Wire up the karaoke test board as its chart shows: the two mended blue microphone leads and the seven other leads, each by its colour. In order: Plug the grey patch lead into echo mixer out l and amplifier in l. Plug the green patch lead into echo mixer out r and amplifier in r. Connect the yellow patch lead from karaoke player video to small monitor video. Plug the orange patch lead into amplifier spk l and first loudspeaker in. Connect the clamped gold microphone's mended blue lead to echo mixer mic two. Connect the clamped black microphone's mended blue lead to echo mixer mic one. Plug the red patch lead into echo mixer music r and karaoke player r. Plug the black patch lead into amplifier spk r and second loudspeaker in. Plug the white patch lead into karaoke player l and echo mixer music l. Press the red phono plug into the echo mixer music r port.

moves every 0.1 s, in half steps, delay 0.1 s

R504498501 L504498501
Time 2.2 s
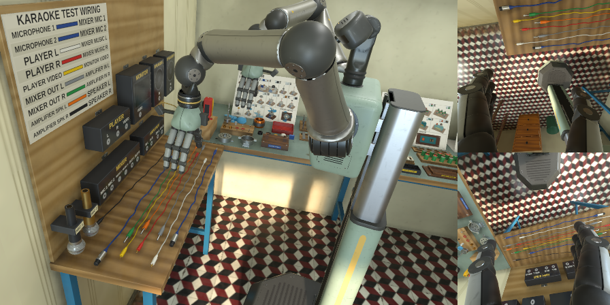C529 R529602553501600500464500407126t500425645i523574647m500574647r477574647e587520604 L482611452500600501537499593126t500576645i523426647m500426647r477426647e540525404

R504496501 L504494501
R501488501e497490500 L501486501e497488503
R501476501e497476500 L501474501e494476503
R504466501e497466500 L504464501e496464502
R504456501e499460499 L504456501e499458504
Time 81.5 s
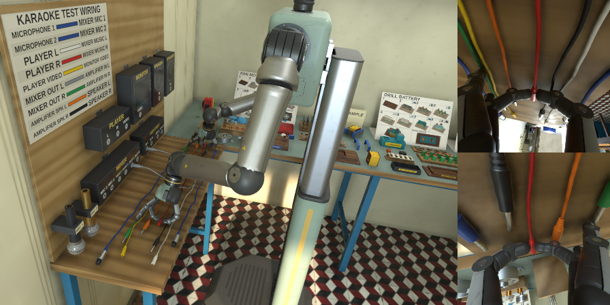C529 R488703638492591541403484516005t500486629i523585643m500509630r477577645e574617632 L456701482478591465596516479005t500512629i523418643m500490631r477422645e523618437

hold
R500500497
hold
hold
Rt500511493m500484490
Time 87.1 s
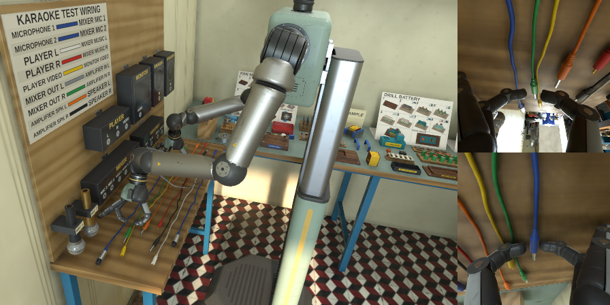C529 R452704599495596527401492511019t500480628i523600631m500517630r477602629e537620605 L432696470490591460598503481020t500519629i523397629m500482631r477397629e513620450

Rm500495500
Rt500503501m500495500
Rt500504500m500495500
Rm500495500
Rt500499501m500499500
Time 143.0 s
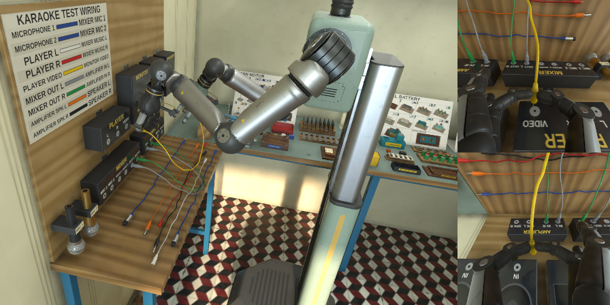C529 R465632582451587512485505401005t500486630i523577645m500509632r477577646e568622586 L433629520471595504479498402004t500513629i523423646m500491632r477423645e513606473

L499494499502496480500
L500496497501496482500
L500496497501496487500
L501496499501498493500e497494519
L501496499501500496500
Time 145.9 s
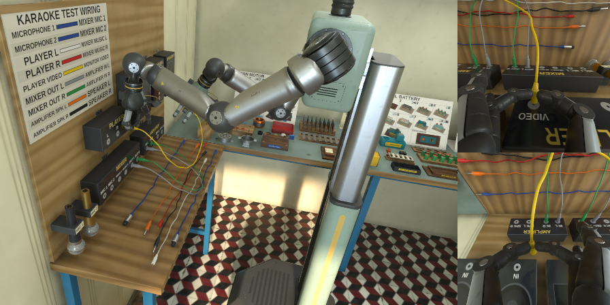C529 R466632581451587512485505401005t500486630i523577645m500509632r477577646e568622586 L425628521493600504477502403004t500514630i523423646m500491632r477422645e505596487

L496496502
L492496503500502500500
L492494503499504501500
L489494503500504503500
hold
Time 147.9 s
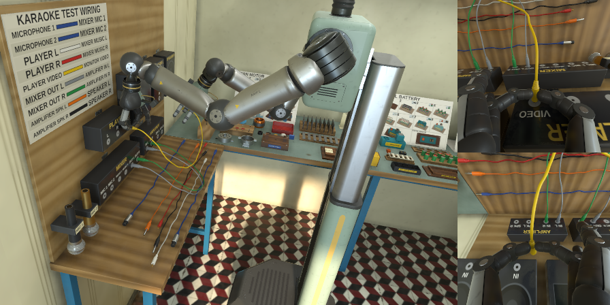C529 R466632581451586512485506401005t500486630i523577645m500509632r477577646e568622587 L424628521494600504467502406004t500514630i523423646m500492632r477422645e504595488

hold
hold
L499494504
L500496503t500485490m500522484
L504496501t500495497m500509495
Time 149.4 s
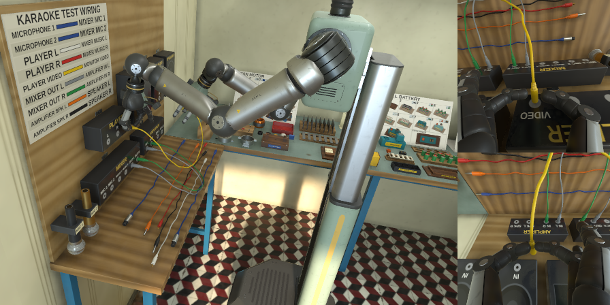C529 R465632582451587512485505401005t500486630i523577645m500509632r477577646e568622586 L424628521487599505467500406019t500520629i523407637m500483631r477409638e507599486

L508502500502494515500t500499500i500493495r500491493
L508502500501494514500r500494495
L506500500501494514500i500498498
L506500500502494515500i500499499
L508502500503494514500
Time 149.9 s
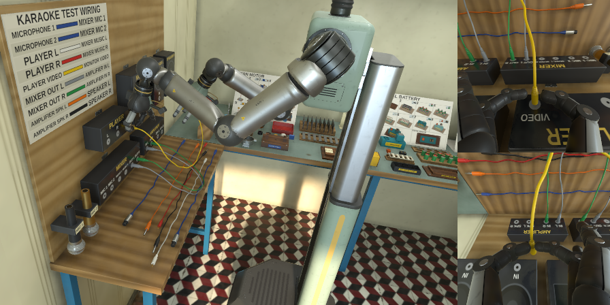C529 R465632582451587512485505401005t500486630i523577645m500509632r477577646e568622586 L425629521473596506472498404019t500519629i523399630m500483631r477398630e512605482

L508502500503494514500
L507500501501494514500
L506500500500496511500
L506500500500496508500
L506498500500498506500
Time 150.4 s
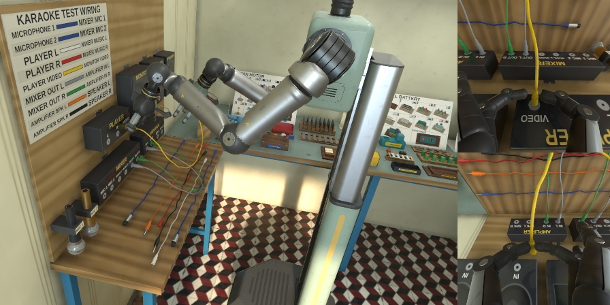C529 R465632582451587512485505401005t500486630i523577645m500509632r477577646e568622586 L426630521461592506478497403019t500519629i523397629m500483631r477398629e517609478

L503498500
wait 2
Lt500498500m500502500
Lt500495500m500506500
hold
Lt500496500m500506500
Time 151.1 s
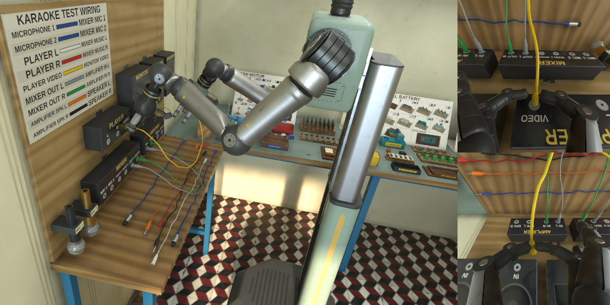C529 R465632582451587512485505401005t500486630i523577645m500509632r477577646e568622586 L427630521460591505478496402015t500518629i523397629m500484631r477398629e518610478

Lt500496500m500506500
Lm500506500
Lt500501500m500506500
Lt500496496i500502502m500509494r500502502
Lt500489492i500506505m500517486r500506505
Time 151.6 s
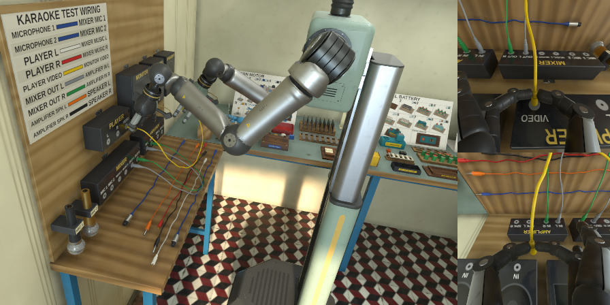C529 R465632582451587512485505401005t500486630i523577645m500509632r477577646e568622586 L427630521460591505478496402005t500514630i523397629m500492632r477398629e518610478

Lt500484488m500522480
Lt500485490i500506505m500521483r500506505
L500496500t500484490i500506505m500523482r500506505
L497494500500502500500t500484490i500506505m500524481r500507505
Lt500483489i500507505m500525480r500507505
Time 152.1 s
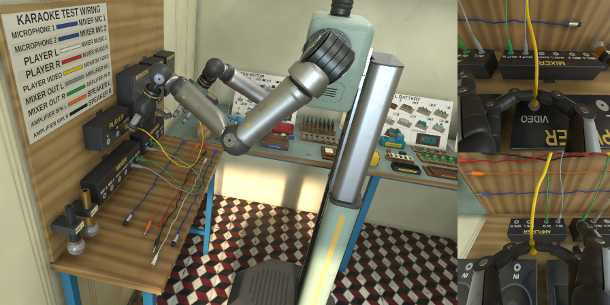C529 R465632582451587512485505401005t500486630i523577645m500509632r477577646e568622586 L426630521460591505478496402001t500513628i523404635m500493630r477405635e518610478

L494494500501504501500m500526480
L492494500501506501500t500483489r500504503
L492494500i500502501
Rt500509495i500501500m500484489r500501499 L487494502499502501500i500502501r500501500
L485494502499502501500i500503501m500526479r500499499
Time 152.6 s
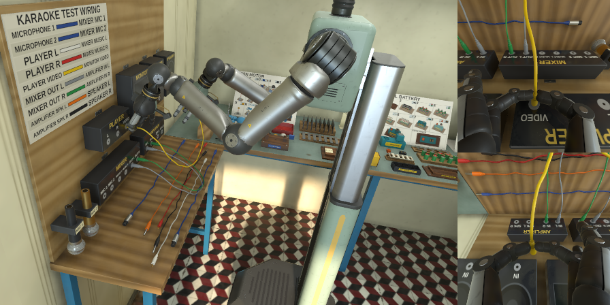C529 R466632581451586512485505401005t500486630i523577645m500509632r477577646e568622586 L426629520460592507475497403001t500512628i523412640m500493630r477412641e518610479

L483494504i500503502
L485496502i500504502
Li500505502
L487492502i500502501
Li500503501
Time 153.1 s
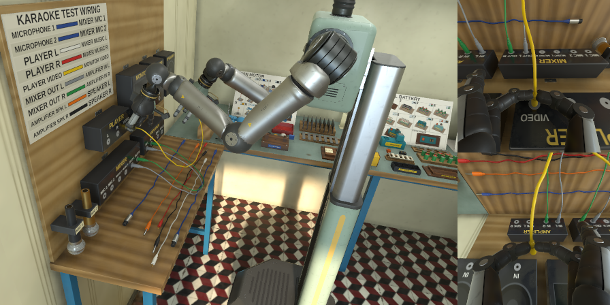C529 R466632581451586512485505401005t500486630i523578645m500509632r477577645e568622586 L425630521461592507475497403001t500512628i523417643m500493630r477416643e518610481

Li500504502
hold
hold
L490494502
L494494500t500487492m500521485r500497498
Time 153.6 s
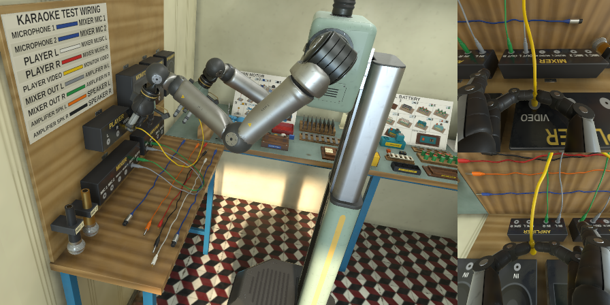C529 R466632581451586512485505401005t500486630i523578645m500509632r477577645e568622587 L425630521461592507475497403001t500512628i523422645m500493630r477416643e518610481

L500496500t500495498m500508496r500499499
L503496500t500501500m500501500r500499500
L503496500i500499500m500501500
Lt500501499m500500499r500498499
Lm500500499
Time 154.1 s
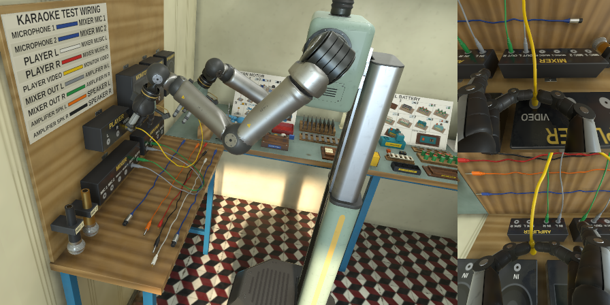C529 R465632582451587512485505401005t500486630i523578645m500509632r477577645e568622587 L425629521460591507475497403004t500514628i523422645m500492631r477416643e518610479

L503496500t500503499i500496498m500496499r500496498
L510488498t500507500i500490494m500491500r500492495
L518480495t500508501i500488493m500490500r500494496
L535478491501500501500t500505501i500487492m500494500r500489492e496502469
L555484491502500504500t500501501i500488491r500493495
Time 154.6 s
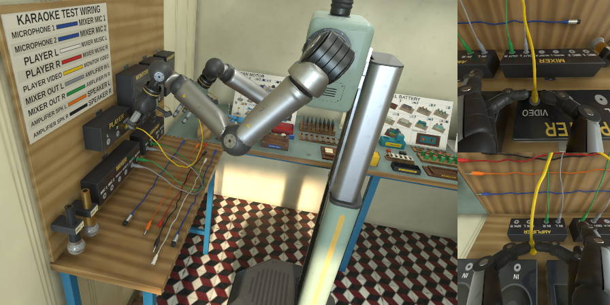C529 R465632582451587512485505401005t500486630i523578645m500509632r477577645e568622586 L428627520460591507475496403019t500520628i523411640m500483630r477410640e518610477

L574502487502500507500t500498501i500491493m500500501r500489491
R503496497 L590520482500500508500
R501498487 L597532480500498508500i500497497
R499498477 L595540476503496508500t500499500i500496497e553516419
R496498463 L582554467503488503500r500496496e546508426
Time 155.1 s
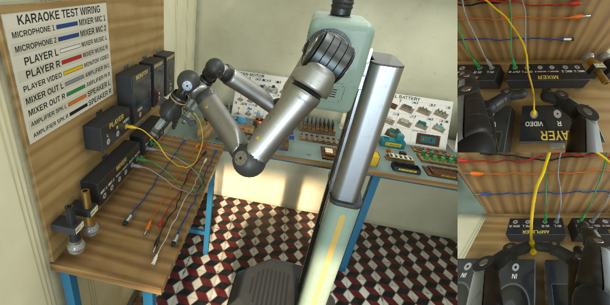C529 R465632580451587512485505401005t500486630i523578645m500509632r477577645e568622586 L450631516452588508476496403019t500519629i523404634m500482631r477401632e527616458

R492500447 L569566458501478496500i500497498
R489500430 L559572454501474493500i500496496
R487498417 L555574452504472493500i500496496r500497498
R488498410 L550574454504472493500
R486498406t500509494 L548570454501474493500r500497497
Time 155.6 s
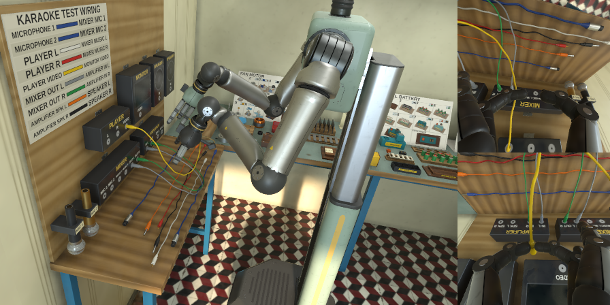C529 R462632561451587513485506401005t500486630i523578645m500509632r477577645e562620588 L467650503455589501498499400019t500519629i523399630m500482631r477399631e540617440

R475496418499498499500t500510493m500483488 L538560462500478494500
R462494438498498496500t500512493m500481486 L530550470501482496500r500499499
R451494471497500492500t500513491m500478483 L520538481501486496500
R443492500495500490500t500515490m500476481 L512524487500490497500
R442492512497500492500t500517488m500474478 L507510495
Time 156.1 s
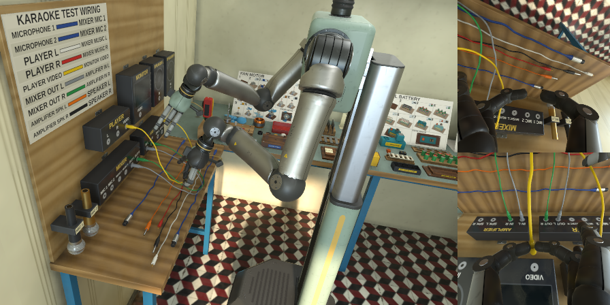C529 R451631545456589512485506401005t500486630i523578645m500509631r477578645e548611582 L475665494460591494515500401019t500519629i523397629m500482631r477397629e553621439

R447492514498500493500t500518487m500472476
R461492510498498493500
R475494507
R490496502499500499500t500517488m500474478r500500501
R500496503t500514491i500497501m500478483r500497501
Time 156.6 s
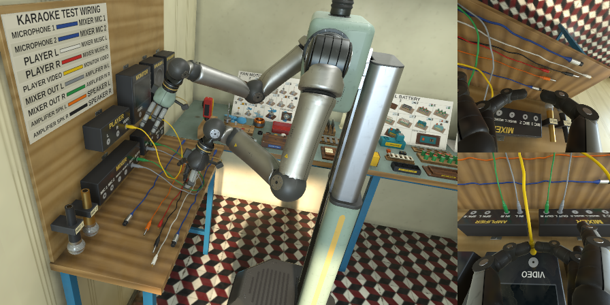C529 R440631547461592510486505401005t500486630i523578645m500509631r477578645e538602578 L475666494460591493516500401019t500519629i523397629m500482631r477397629e554621439

Rt500510493i500496502m500483488r500495502
Rt500509494i500498501m500485489r500497501
Rr500501500
Ri500502499
R503498503
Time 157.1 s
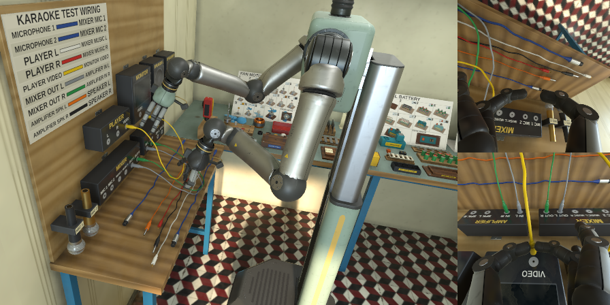C529 R440630547462592510486505401005t500486630i523575646m500509631r477575646e537602578 L475665494460591493516500401019t500519629i523397629m500482631r477397629e554621439

R504496504r500502499 L503498503
hold
hold
hold
hold
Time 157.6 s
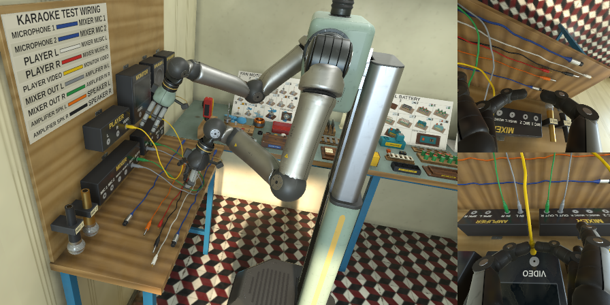C529 R440630548462592510486505401005t500486630i523577646m500509631r477577645e537602578 L475666494460591493516500401019t500519629i523397629m500482631r477397629e553621439

hold
hold
R496494502500504500500
R487492502499506499500
R483490504496506499500
R482492505496506499500
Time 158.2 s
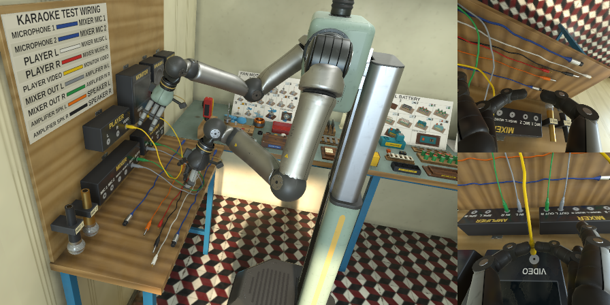C529 R438629548463592511483504402005t500486630i523577646m500509631r477578645e536600578 L475666494460591493516500401019t500519629i523397629m500482631r477397629e553621439

R485496505
R489500503
R492500503
R494502503 L503496503
R497500503
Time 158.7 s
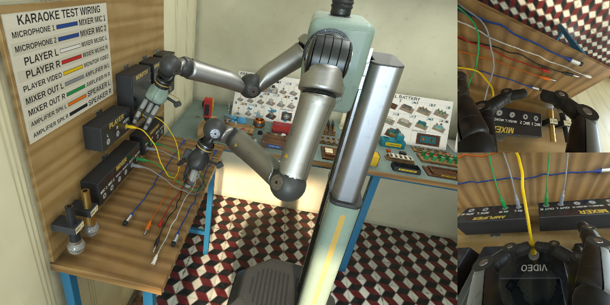C529 R433629548463593510481503402005t500486630i523577646m500509631r477578645e532597578 L475666494460591493516500401019t500519629i523397629m500482631r477397629e553621439

R497498503500498500500t500510494i500501500m500483489
R496498504500496500500t500512492m500481486
Rt500514491m500478484
R497498503t500515489m500476481
Rt500517488m500474479
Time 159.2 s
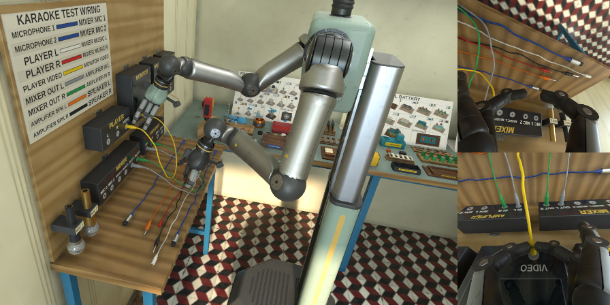C529 R432630549463593510483503402005t500486630i523578645m500509631r477578645e532596578 L475665494460591493516500401019t500519629i523397629m500482631r477397629e553621439

Rt500518486m500472476
hold
hold
hold
hold
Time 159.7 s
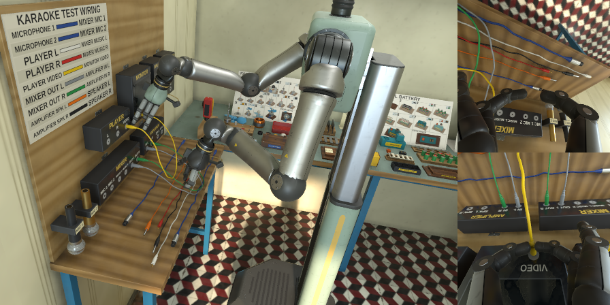C529 R432630549463592510483503402005t500486630i523578645m500509631r477578645e532596578 L475665494460591493516500401019t500519629i523397629m500482631r477397629e553621439

R497496503500498500500
R493496505500496500500
R490496505499494501500
R490496505
R489498503499496501500
R487498505500496500500
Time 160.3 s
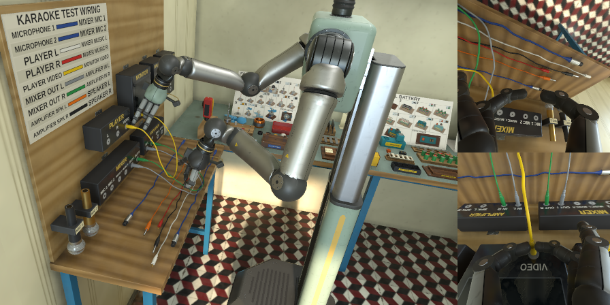C529 R432629549463592509486503401005t500486629i523578645m500509631r477578645e531595578 L476665494460591493516500401019t500519629i523397629m500482631r477397629e553621439

R487496505500496500500
R489496503500496500500
R489496503
R485494505
hold
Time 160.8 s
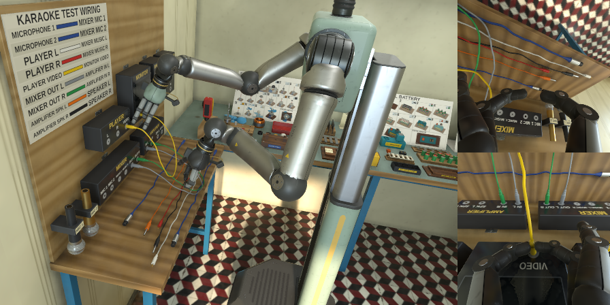C529 R431629549463593508489504401005t500486629i523578645m500509631r477578645e530594578 L476665494460591493516500401019t500519629i523397629m500482631r477397629e553621439

hold
hold
hold
hold
hold
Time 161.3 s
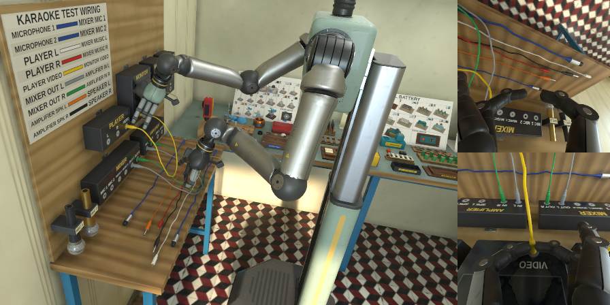C529 R430629550463593507491504400005t500487629i523578645m500509631r477578645e530593578 L476665494460591493516500401019t500519629i523397629m500482631r477397629e553621439

hold
R493496502
R497496503t500514491m500477484
R501496501t500505497m500491495
R506496503t500499500m500499500
Rm500501500
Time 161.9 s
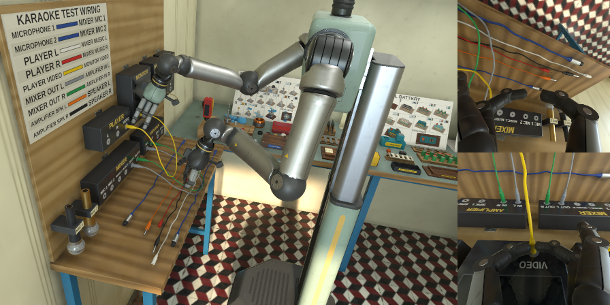C529 R430629549463593507491504400005t500486629i523578645m500509632r477578645e530594578 L475665494460591493516500401019t500519629i523397629m500482631r477397629e553621439

Rt500499500
Rt500498500m500501500
R503498503t500496500m500503499
R504502501t500494500i500508496m500508499r500507497
R507506498i500514492m500508499r500511494
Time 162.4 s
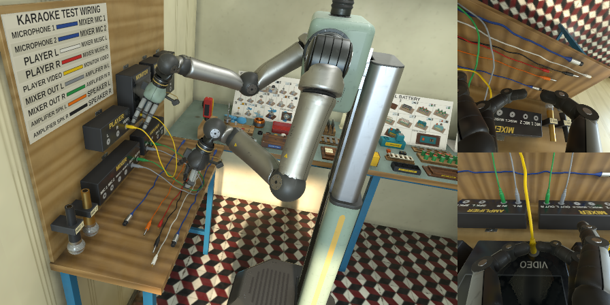C529 R431629550463592507490504401009t500484629i523578645m500511632r477578645e531595578 L475665494460591493516500401019t500519629i523397629m500482631r477397629e553621438

R508508497t500498500i500517489m500505500r500521487
R510506498i500516489m500501500r500517488
Ri500512491r500512491
R504500501r500506495
hold
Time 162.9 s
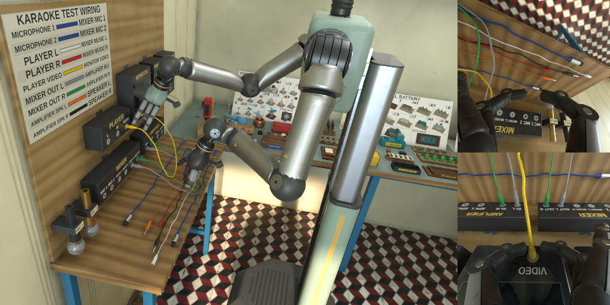C529 R432631549463592507489504401019t500480629i523600632m500518631r477599632e532596578 L475665494460591493516500401019t500519629i523397629m500482631r477397629e553621438

Rt500504500i500502498m500496500
Rt500505500m500494500
Rt500505500
Rt500504500m500494500
Rt500504500m500494500
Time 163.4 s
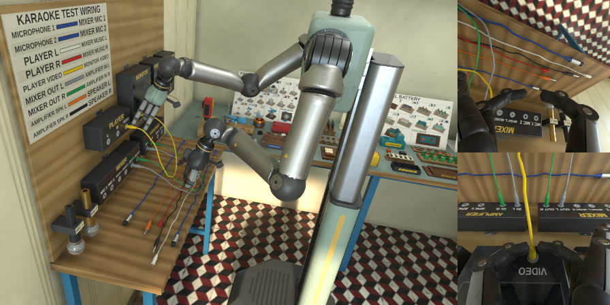C529 R432631549463592507489504401011t500484629i523600632m500513631r477602629e532596578 L475665494460591493516500401019t500519629i523397629m500482631r477397629e553621438

Rt500498500m500494500
Rt500500499m500499499
Rt500506495i500501499m500489492r500497502
Rt500514491i500498501m500481485r500494505
Rt500516490i500495504m500478483r500494505
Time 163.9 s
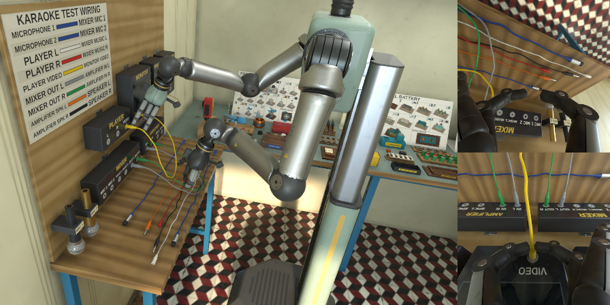C529 R432631549463592507489504401005t500485629i523600632m500508630r477601630e532596578 L475665494460591493516500401019t500519629i523397629m500482631r477397629e553621438

R503496503t500514492i500494505m500481487r500494505
R500494503t500510495i500494504m500485491r500494505
R497494503t500507496i500496503m500488493r500493505
R494494503t500508496m500486492r500493504
R493496505t500510494i500497502m500483489r500495504
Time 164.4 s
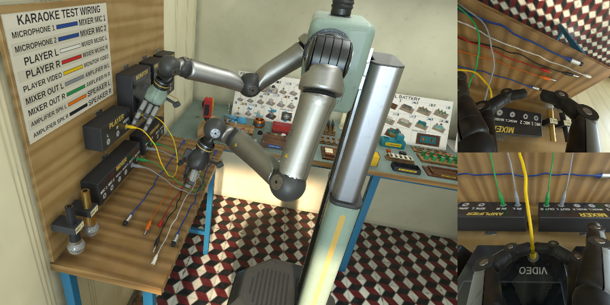C529 R432631549463592508489504401002t500488628i523590639m500507630r477593638e532596578 L475665494460591493516500401019t500519629i523397629m500482631r477397629e553621438

R490496505t500512493i500499501m500481487r500494504
R489496506t500514491m500478484r500494504
R486496506t500515491m500476482r500498501
Rt500516490m500474480
R486496506r500501499
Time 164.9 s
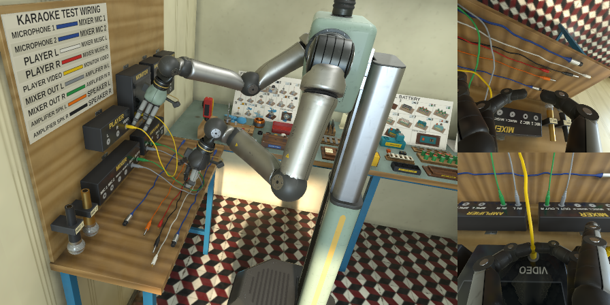C529 R431631549463592508489504401001t500488627i523588641m500507629r477584643e531595579 L476665494460591493516500401019t500519629i523397629m500482631r477397629e553621439

Rr500499500
Rr500498501
Rr500497502
Rr500496502
R487494505r500498501 L501502499501498501500t500501500
R492496503 L505504491503494500500
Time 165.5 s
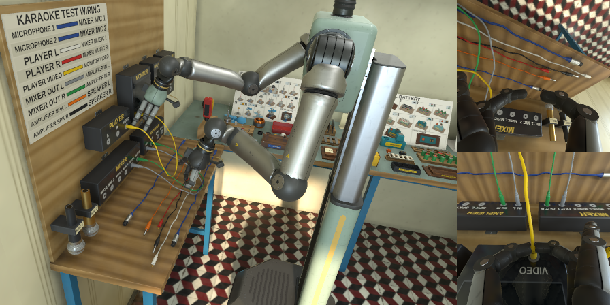C529 R431631549462592508489504401001t500489627i523587641m500507629r477582644e531595579 L476665494460591493516500401019t500519629i523397629m500482631r477397629e553621439

R497496503t500508495m500485491 L509506484506490500500
R500496503t500500499i500501500m500499500r500501500 L513508474508488500500
R503496503t500499500 L521510465510484501500
Rm500500499 L527512456511478502500
Rt500500499m500500499 L533516446511474502500e611514586
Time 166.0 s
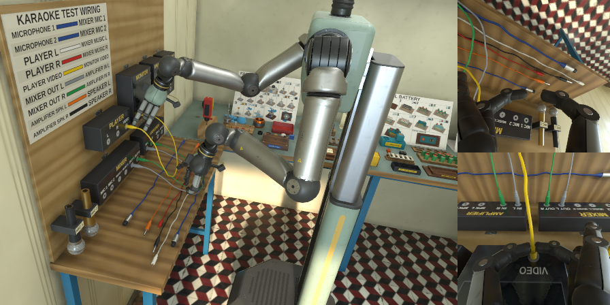C529 R432631549462592507489504401004t500487627i523587641m500508630r477582644e532596579 L478667488461592496526507404020t500520629i523397629m500482631r477397629e567625445

Rt500499499 L538520435509470502500e607504593
R504492501t500497500m500501500 L541522429503466503500e590492580
R511484500t500492501i500505497m500508500r500508495 L542522427500466503500e566486558
R525478496i500510493m500510500r500509494 L540522430496468504500
R542478493500500503500t500496501i500510493m500507500r500515490 L538522432493468505500
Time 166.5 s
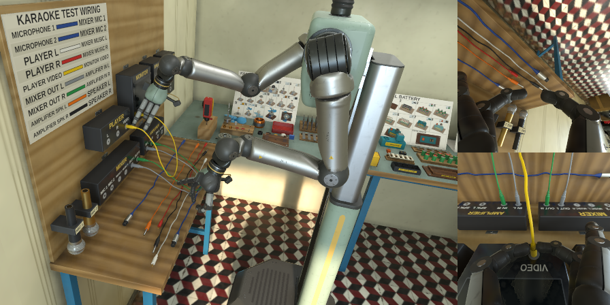C529 R432629549463592507489504401010t500484627i523589640m500512630r477583643e532596578 L489673469461592491552513416020t500520629i523397629m500482631r477397629e595625467

R562490489500500508500t500499501r500514490 L537520436489468506500
R579508488503500511500i500504496 L533518443486472506500
R590524491503502511500i500504497r500506495 L529516453487478505500
R596534496502508513500 L524514462487482505500
R595540506499516510500i500507494 L519510471489486503500
